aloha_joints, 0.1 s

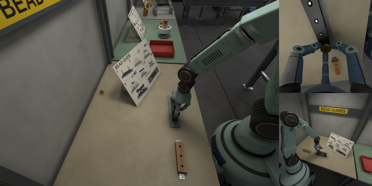R joints 31 5 136 8 32 -167, 263 -163 102, 1 0 -100, -64 77 0, 28, tips 0 -22 146, 19 11 147, -19 11 147. Torso joints 274. Base. Camera 449 312 703, 3 -70 -71, -100 -4 -1
[0.538, 0.092, 2.374, 0.139, 0.555, -2.912, 0.20, 0.000, -0.022, 0.146, 0.019, 0.011, 0.147, -0.019, 0.011, 0.147, 0.274, 0.000, 0.000, 0.000]

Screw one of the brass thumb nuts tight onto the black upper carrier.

[0.537, 0.092, 2.374, 0.136, 0.555, -2.674, 0.08, 0.000, -0.017, 0.146, 0.015, 0.008, 0.147, -0.018, 0.011, 0.147, 0.274, 0.000, 0.000, 0.000]
